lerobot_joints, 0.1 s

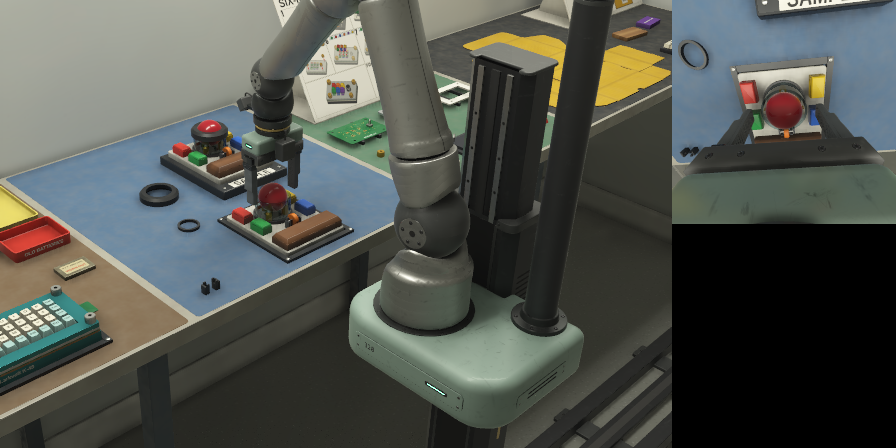R joints 83 14 -11 125 4 41 -6, 21 -394 67, 0 0 -100, -100 0 0, 90. Torso joints 447. Base. Camera 1028 763 883, -62 -61 -50, -71 70 3
{"j1.pos": 83.0, "j2.pos": 14.2, "j3.pos": -10.9, "j4.pos": 124.8, "j5.pos": 4.0, "j6.pos": 41.1, "j7.pos": -6.4, "grip.pos": 82, "t1.pos": 446.5, "forward.pos": 0.0, "left.pos": 0.0, "turn_left.pos": 0.0}

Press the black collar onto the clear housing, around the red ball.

{"j1.pos": 82.8, "j2.pos": 13.6, "j3.pos": -11.0, "j4.pos": 124.5, "j5.pos": 3.8, "j6.pos": 42.1, "j7.pos": -6.2, "grip.pos": 82, "t1.pos": 446.5, "forward.pos": 0.1, "left.pos": 0.0, "turn_left.pos": 0.0}
